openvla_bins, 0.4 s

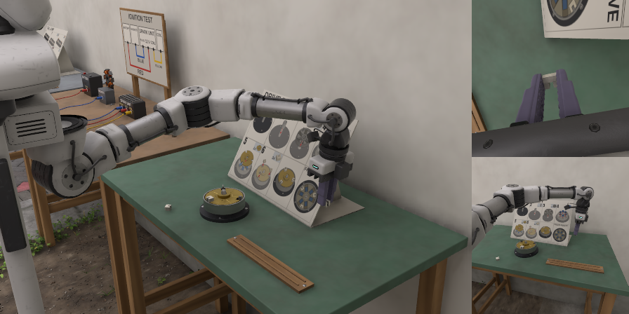R 221 103 1286, -5 88 46, 77 -26 59, 16. Base. Camera 676, -4 -93 -37

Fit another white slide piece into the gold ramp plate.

65 114 163 127 95 115 16 128 128 128
